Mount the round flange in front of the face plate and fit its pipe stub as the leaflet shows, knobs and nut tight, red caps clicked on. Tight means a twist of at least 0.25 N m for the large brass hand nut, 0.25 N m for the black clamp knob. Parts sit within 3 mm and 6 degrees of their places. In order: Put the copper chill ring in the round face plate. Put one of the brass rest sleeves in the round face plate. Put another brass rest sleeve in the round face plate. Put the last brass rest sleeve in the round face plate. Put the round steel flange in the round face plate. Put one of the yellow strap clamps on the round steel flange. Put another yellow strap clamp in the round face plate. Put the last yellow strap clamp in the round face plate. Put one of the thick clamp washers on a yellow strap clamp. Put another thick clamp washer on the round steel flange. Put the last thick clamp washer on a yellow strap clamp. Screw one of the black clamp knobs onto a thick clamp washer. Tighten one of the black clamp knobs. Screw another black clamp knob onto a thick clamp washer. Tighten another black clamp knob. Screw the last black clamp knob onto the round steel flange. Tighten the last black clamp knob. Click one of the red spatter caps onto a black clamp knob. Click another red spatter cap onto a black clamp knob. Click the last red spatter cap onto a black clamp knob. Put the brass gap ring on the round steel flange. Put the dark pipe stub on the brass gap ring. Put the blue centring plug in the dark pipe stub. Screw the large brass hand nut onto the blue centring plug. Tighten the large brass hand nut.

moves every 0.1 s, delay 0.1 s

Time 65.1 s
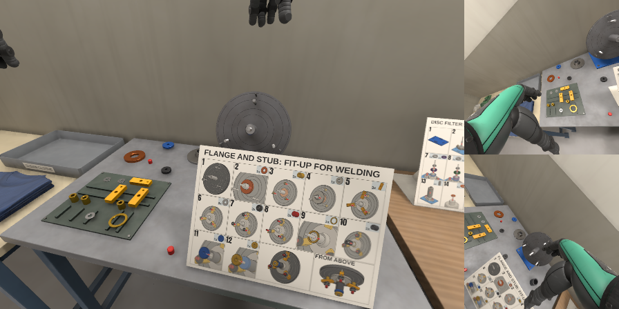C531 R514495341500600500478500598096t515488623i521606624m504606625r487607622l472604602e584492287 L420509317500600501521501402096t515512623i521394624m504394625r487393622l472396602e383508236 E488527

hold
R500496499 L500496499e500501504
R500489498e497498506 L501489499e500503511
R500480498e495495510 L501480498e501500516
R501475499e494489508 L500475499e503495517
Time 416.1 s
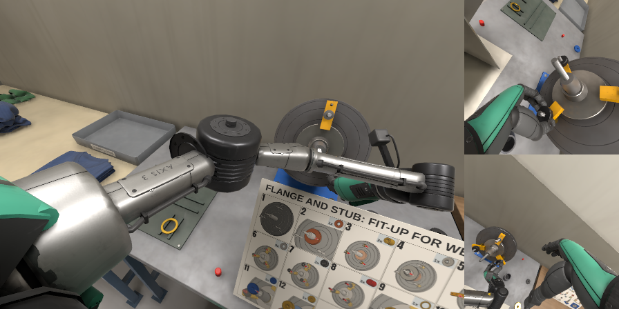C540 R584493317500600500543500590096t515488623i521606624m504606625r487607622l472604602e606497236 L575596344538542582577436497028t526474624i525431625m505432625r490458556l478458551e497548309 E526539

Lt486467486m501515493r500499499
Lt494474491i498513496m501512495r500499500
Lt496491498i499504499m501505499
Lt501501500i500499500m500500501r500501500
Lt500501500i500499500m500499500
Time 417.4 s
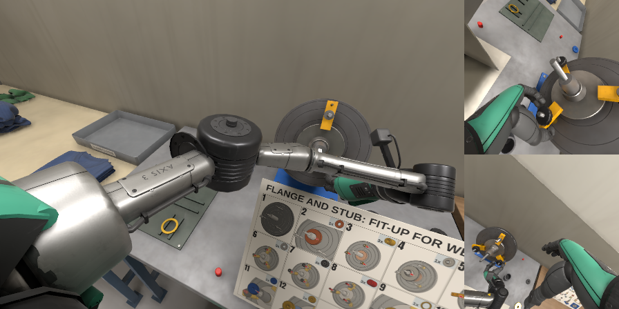C540 R584493317500600500543500591096t515488623i521606624m504606625r487607622l472604602e606497236 L575595345538542582577436497053t517487624i524420625m506419625r490460563l479460556e498548309 E526539

Lr500500502
Lr500500502l500500502
Ll500500502
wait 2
Ll501500501 E491500
E468501
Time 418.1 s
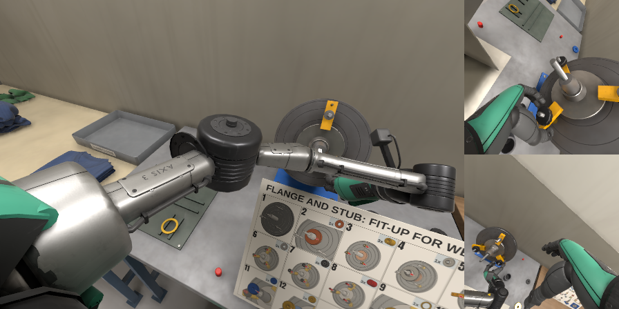C540 R584493317500600500542500591096t515488623i521606624m504606625r487607622l472604602e606497237 L575596345538542583577436497052t516487624i524420625m506419625r490460566l479461559e497548309 E525539

E435501
E402502
E380502
E375503
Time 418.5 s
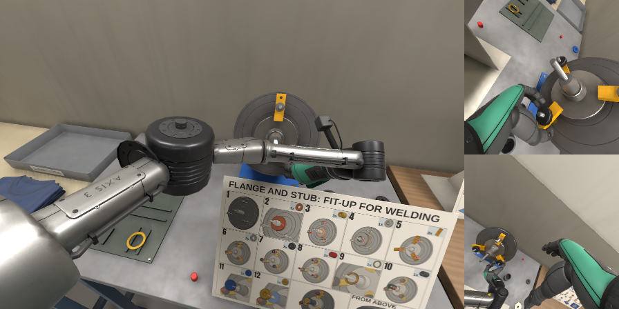C540 R550493340500600500510500600096t515488623i521606624m504606625r487607622l472604602e597497271 L532595363508542590573436523052t516487624i524420625m506419625r490460566l479461560e471548303 E506540

E388502
E418502
hold
hold
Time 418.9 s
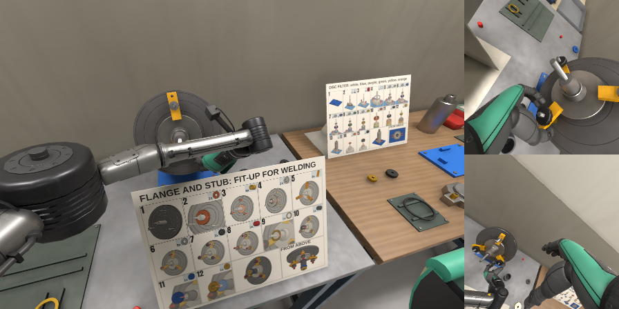C541 R502493350500600500470500595096t515488623i521606624m504606625r487607622l472604602e573497306 L477595365472542586559436550052t516487624i524420625m506419625r490460566l479461560e444548286 E483540

hold
hold
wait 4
Ri501500500r500494501l500499500
Ri502500500m501500500r500467498l502482507
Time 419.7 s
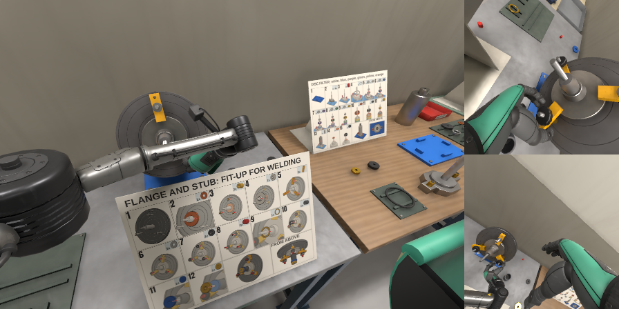C541 R500493350500600500468500595096t515488623i521606624m504606625r487606622l472604602e571497307 L474595364470542586557436551052t516487624i524420625m506419625r490460566l479461560e443548285 E482540

Rm502500500r502439474l505451500
Ri502500500m502500500r502447453l507439474
Rr504473453l505459452
Rl503487463
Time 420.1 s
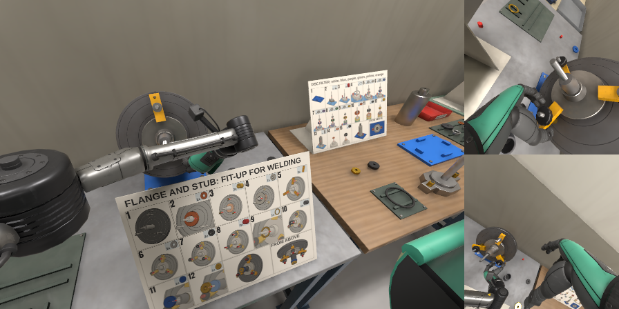C541 R500493350500600500468500595096t515488623i524605624m506606625r490542585l478542589e571497307 L474595364470542586557436551052t516487624i524420625m506419625r490460566l479461560e443548285 E482540

Rr500499492l500500483
Rr500500498
Rr500500498l500501497
R497501499499500502500r500500498l501500498
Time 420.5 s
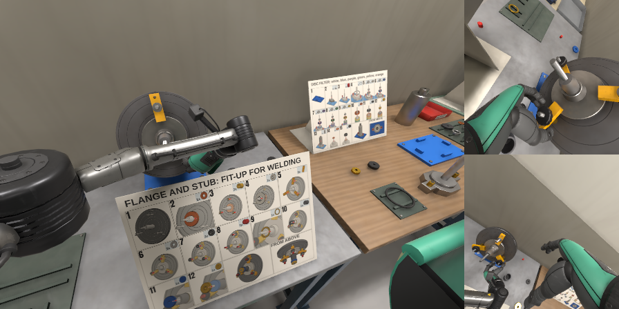C541 R500493350500600500468500595096t515488623i524605624m506606625r490540569l478538561e571497307 L474595364470542586557436551052t516487624i524420625m506419625r490460566l479461560e443548285 E482540

R493503499497500505500r500500498l501500499
R488506498494500508500
R484508496491500512500r500501499
R479509494488500516500e503511505
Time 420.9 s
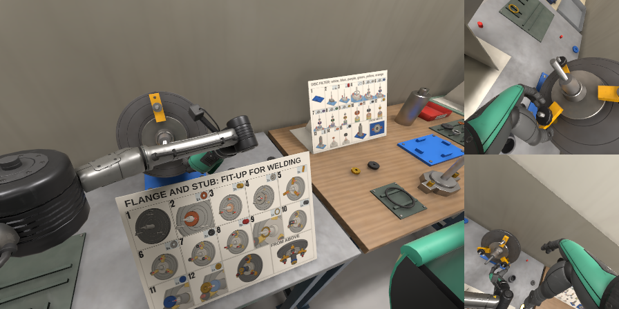C541 R496494349491599493468503595096t515488623i524605624m506606625r490540567l479539560e571500309 L474595364470542586557436551052t516487624i524420625m506419625r490460566l479461560e443548285 E482540

R475509492484501520500e505513505
R472507489480502524500e504516507
R470504487475503527500e504520508
R470500486470504529500e505522508
